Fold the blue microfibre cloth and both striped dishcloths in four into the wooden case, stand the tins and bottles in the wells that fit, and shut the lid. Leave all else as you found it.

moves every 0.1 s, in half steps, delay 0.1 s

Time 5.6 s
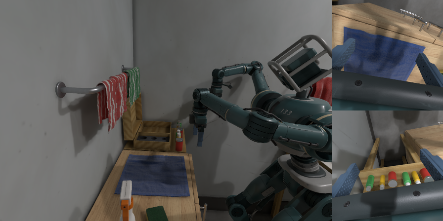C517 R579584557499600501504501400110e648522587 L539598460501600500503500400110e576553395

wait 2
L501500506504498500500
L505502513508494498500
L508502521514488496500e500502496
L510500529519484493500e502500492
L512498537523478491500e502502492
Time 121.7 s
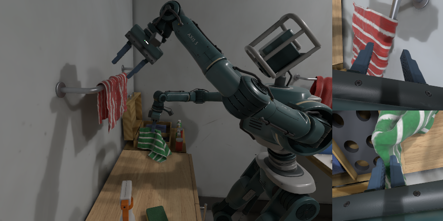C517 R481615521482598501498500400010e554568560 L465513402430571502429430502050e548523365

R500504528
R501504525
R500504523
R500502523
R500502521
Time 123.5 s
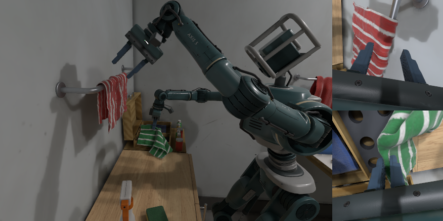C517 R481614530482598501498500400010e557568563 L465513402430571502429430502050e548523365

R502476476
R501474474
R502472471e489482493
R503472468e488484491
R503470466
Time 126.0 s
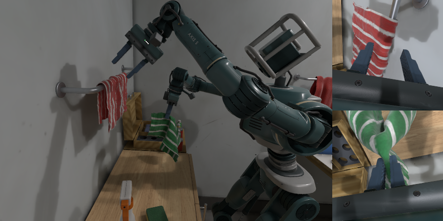C517 R502576474475597501497500400010e540544542 L465513402430571502429430502050e548523364

R532496468e493486481
R532500472
R530500476e497484488
R531504477e500478493
R532506479e499482491
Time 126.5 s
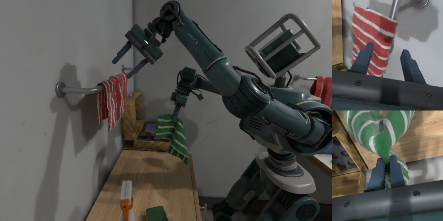C517 R511576467475597501497500400010e539540538 L465513402430571502429430502050e548523365

R529506483
R529506486
R525506488
R522506490
R512504493
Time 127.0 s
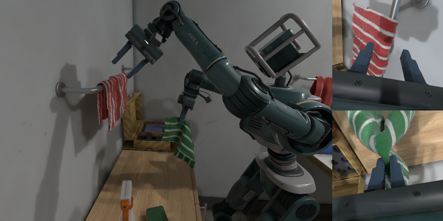C517 R518578463475597500497500400010e539539536 L465513402430571502429430502050e548523364

R503502498
hold
hold
R500500500
hold
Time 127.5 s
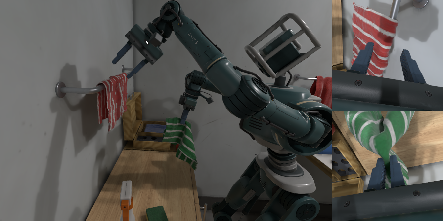C517 R519578462475597500497500400010e538539535 L465513402430571502429430502050e548523364

hold
hold
hold
hold
hold
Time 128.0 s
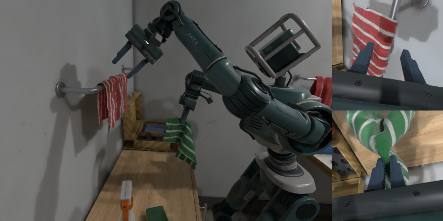C517 R519578462475597500497500400010e538539535 L465513402430571502429430502050e548523364

hold
hold
hold
hold
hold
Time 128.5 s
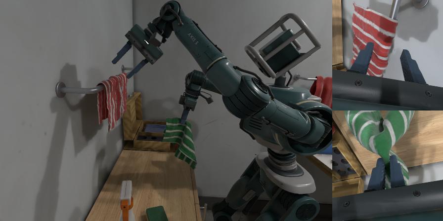C517 R519578462475597500497500400010e538539535 L465513402430571502429430502050e548523364

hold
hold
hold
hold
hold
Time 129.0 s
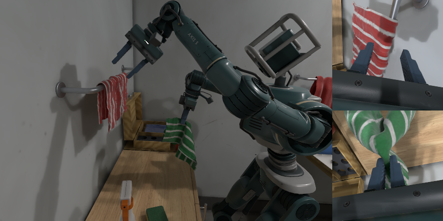C517 R519578462475597500497500400010e538539535 L465513402430571502429430502050e548523364

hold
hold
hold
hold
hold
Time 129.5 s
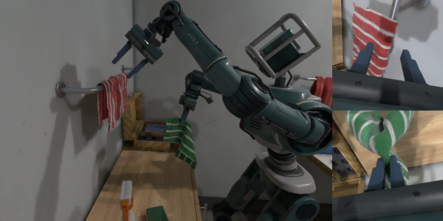C517 R519578462475597500497500400010e538539535 L465513402430571502429430502050e548523364

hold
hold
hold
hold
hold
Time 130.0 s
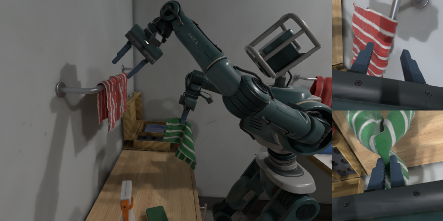C517 R519578462475597500497500400010e538539535 L465513402430571502429430502050e548523364

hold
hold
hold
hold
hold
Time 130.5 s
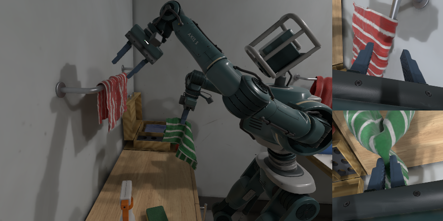C517 R519578462475597500497500400010e538539535 L465513402430571502429430502050e548523364

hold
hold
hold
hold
R495506499501500502500
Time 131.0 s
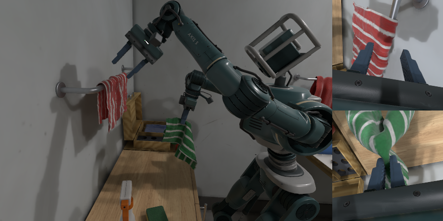C517 R519578462475597500497500400010e538539535 L465513402430571502429430502050e548523364

R488512500
R486516499501500502500
R483518498499500503500
R481520499499500503500
R479522500500500504500
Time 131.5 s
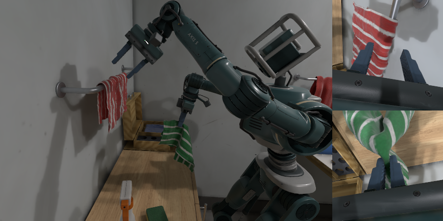C517 R515582462473596501497500400010e538541535 L465513402430571502429430502050e548523364

R477522500
R476522498499500503500
R474524499500500504500
R472526500500500504500
R469526499500500504500
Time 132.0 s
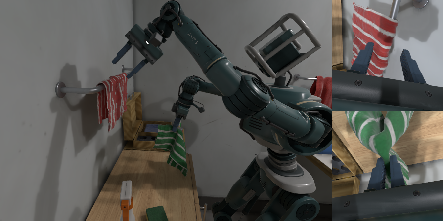C517 R508589462470595501497500400010e537545535 L465513402430571502429430502050e548523364

R469528499499500505500
R467528498500500507500
R465528499501500506500
R465528499500500504500
R463530500499500505500
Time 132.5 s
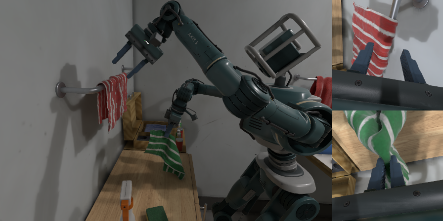C517 R498597462465594502497501400010e536549534 L465513402430571502429430502050e548523364

R463530500500500507500e499508498
R462530499500500507500
R462530499500500507500
R462532501500500507500
R462532501501500509500
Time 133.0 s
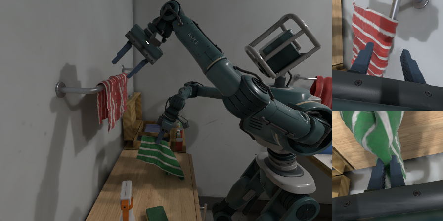C517 R488605462459591501497500400010e536553532 L465513402430571502429430502050e548523365

R462532499501500509500
R462532499500500507500
R463530500500500507500
R463532500500500507500
R463532500500498507500
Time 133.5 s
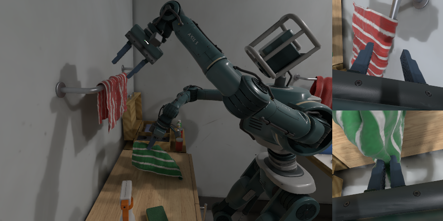C517 R478614462453588502497500400010e535559529 L465513402430571502429430502050e548523365

R463530500 L500500500
R465530499500500504500
R468528500500500507500e497510488
R470530501500500507500
R471528503
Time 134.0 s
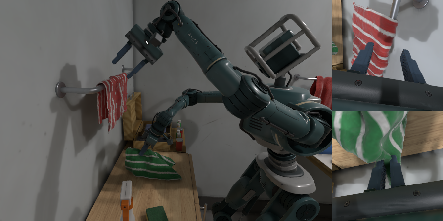C517 R468622463448586502497500400010e534563525 L465513402430571502429430502050e548523365

R477530500500500504500
R481528499
R484530500
R487528501
R490528499
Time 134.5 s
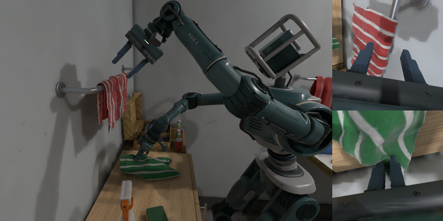C517 R463631463447585502497500400010e534568522 L465513402430571502429430502050e548523365

R493526500
R494524501
R494522501
R496518500
R497510499
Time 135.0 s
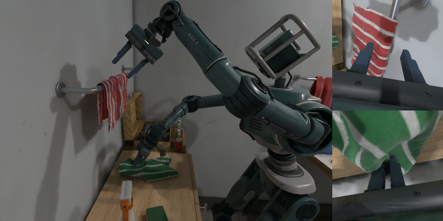C517 R461637463447585502497501400010e535571519 L465513402430571502429430502050e548523365

hold
R500500500
hold
R502500499500500500510
R502500499499500498506
R502502499499500498516
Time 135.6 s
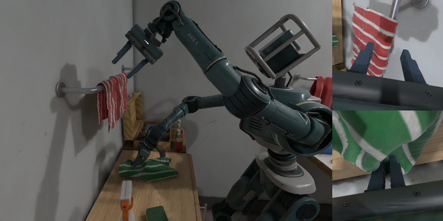C517 R461637463447585502498500400017e535571519 L465513402430571502429430502050e548523365

hold
hold
hold
R499498498500502500510
hold
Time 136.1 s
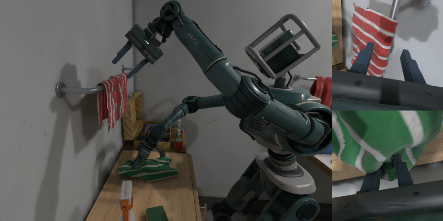C517 R461637462447585502497500400034e535572519 L465513402430571502429430502050e548523365

R500494500500500500510
R501490502
R500482500e499482505
R500472500
R498462501
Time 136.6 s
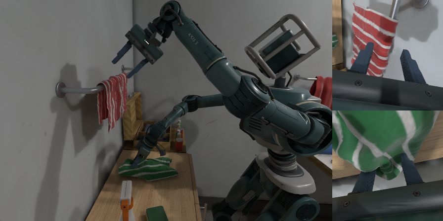C517 R461633462447585502497500400044e534568520 L465513402430571502429430502050e548523365

R500454500
R501446502
R508456507
R515466510
R524468514
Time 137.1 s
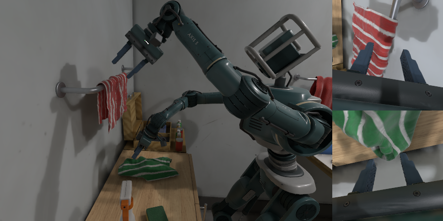C517 R463622464447585501497500400044e534563524 L465513402430571502429430502050e548523365

R530464520500500500497
R533464525e509476539
R536466530500500500497e513472546
R540472537499500498500
R542478545500500496500
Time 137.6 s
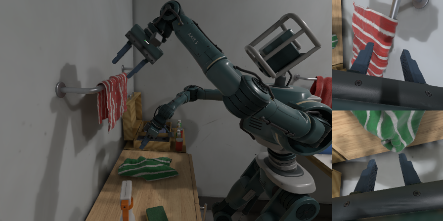C517 R473612471447585501497499400040e537557536 L465513402430571502429430502050e548523364

R543478554501500495500
R546480559501500495497
R547484561499500494500
R548488562499500494500
R548494560501500495500
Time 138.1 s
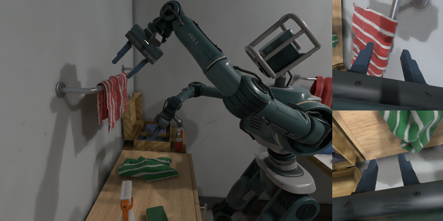C517 R486607487451587501497499400037e546555553 L465513402430571502429430502050e548523365

R549498553501500495497
R549502545500500493500e538494545
R549508541e536496539
R545512534500500496500e533498534
R542514529499500494500
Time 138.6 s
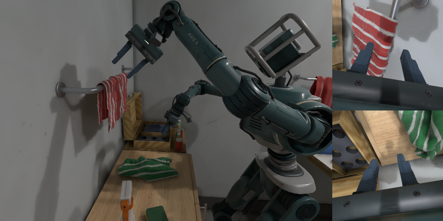C517 R499608499455589501497500400034e557554565 L465513402430571502429430502050e548523364

R536512523
R529512518501500497497
R516506512501500497500
R505502504
R500500500
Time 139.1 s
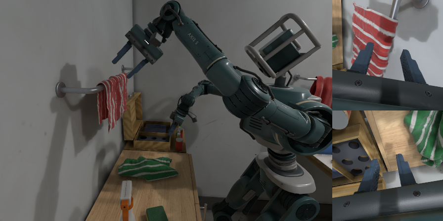C517 R505611503458591501498499400031e562555569 L465513402430571502429430502050e548523364

hold
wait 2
R499502498500502500500 L507512500503496501500
R500504496 L514522504506492499500
R501506495 L516530504508490498500
R501506495502502499500 L518532503509490499500
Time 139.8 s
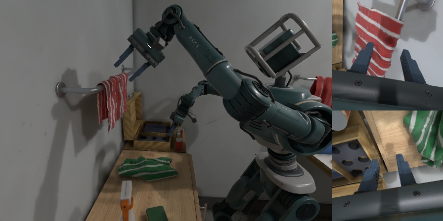C517 R505611502458591501497499400031e562555569 L468517403430571501429430496050e548526362

R500506493 L521536504509490499500
R500506493499502498500 L521540504511488498497
R500506493 L522542506511486498500
R500506493 L525544507511486498500
R501508490500502500500 L527546507512484497500
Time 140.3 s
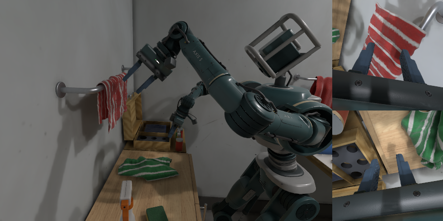C517 R505613500459591502495499400031e560556567 L474528404430572500430432481047e548533355

R501508490 L528550509514484496500
R500508493501502497500 L527552510514484496500
R500508493501504497500 L527552510514482496497
R501510490 L529554511514480496500
R500510488500502500500 L531556510515480498497
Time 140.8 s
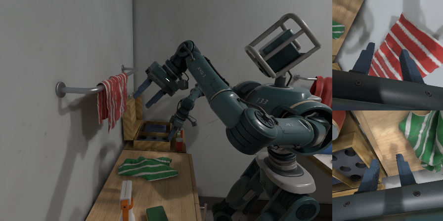C517 R506615498460592503492500400031e557557565 L481542407433574498433438460044e549541351

R500510488499502498500 L529558511514478496500
R501510490499504498500 L530560512516474495500
R501510490 L531560514518472494500
R502510487502502499500 L530560512518472494500
R502510487501502497500 L531560514515472494500e498516501
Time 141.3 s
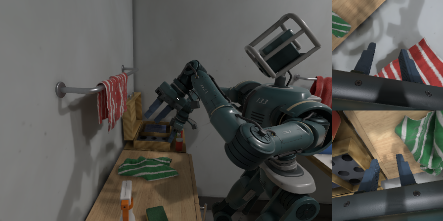C517 R506618495461592504490500401031e554558562 L490559410436577493444448436043e548550350

R500510488499504498503 L531562517515472494497e501506497
R500508488 L531560517518472494500e502502496
R502510487500502500500e489500488 L531560517518472494497e498500501
R502512487499504498500 L531558517518470494500e496512505
R500510488499504498500 L530558520518472494500e493522508
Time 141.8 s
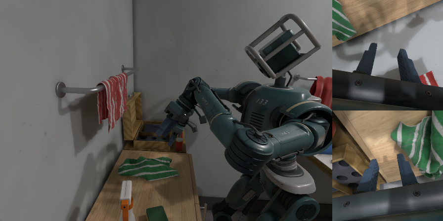C517 R506621491462592505487500401034e551559559 L498575414443581489462462416039e548552351

R502512487 L528560521518472494500e495512507
R500510488501502497500 L527556519518472494500e495508507
R501510490 L527554519516472495500e493516508
R501510490500504500500 L527554519515472494497e492530514
R501508490500504500500 L526550517515472494500e493534516
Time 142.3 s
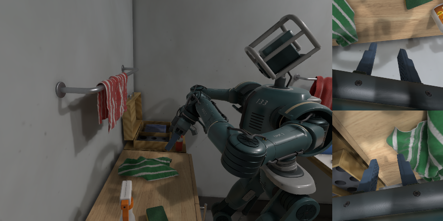C517 R506624488464593506484500401034e549561556 L506591419451586487484477404036e546557354

R501508490 L526548517513474495500e494520513
R503510489499502498500 L524548518511474496500e493516516
R501508490 L522544517511474496500e493514516
R499508491500502500500 L522542517511476496500e494512513
R501510490501504497500 L521542516510478494497e495520515
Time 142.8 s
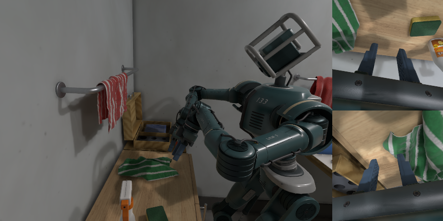C517 R507626486465593506482500402034e547562553 L513603424458590486508488401036e544562358

R499506491 L519536517510480494497
R499506491 L516534516510480497500
R502508492500502500500 L516532516510480497500
R500506493 L515530514507482496500
R499506494 L512526514507484496500
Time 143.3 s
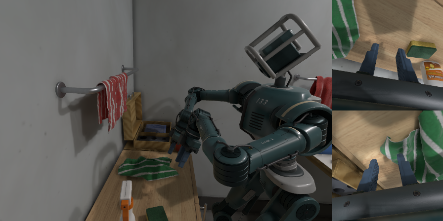C517 R507628483466594507480500402034e545564550 L517613428464592486527496404033e544569361

R501506495500502500500 L512524514507486496500
R501504495 L511522512506486499500
R500504496 L509520508506488499500
R501502497499500498500 L506512506
hold
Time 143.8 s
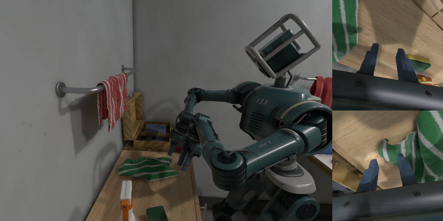C517 R507629482467594507479500402034e545564549 L520618431468594487537500407033e544573363

L500500500
hold
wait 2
R495506499500500500503
R487514498500500500507
R485520497
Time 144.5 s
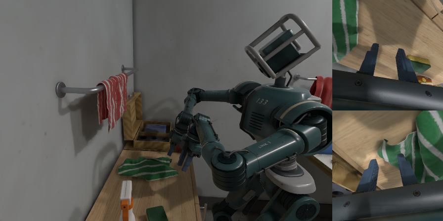C517 R506631482467594507479500402041e544565548 L520618431468594487537500407033e544573363

R486524496500500500503
R492526498
R495528499
R497530499
R500530500
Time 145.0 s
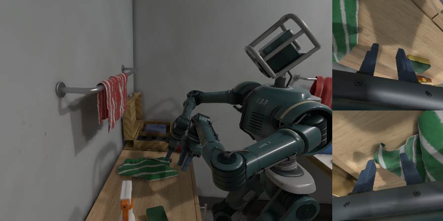C517 R503638481467594507479500402044e544569547 L520618431468594487537500407033e544573363

R501526502
R501520502e499500498
Re498498497
R499502498
hold
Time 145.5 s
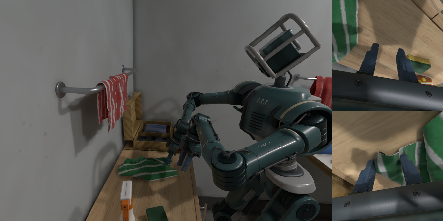C517 R503642481467594507479500402044e544570546 L520618431468594487537500407033e544573363

R500500500
hold
R500506500
R500512500
R500514500
R500514500
R503512501
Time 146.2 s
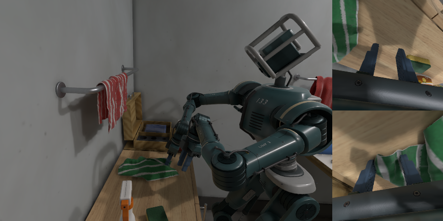C517 R503644481466594507479500402044e544571546 L520618431468594487537500407033e544573363

hold
R501510502
R501508502
R501506502502500499500
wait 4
R502506499502500499496 L500500500
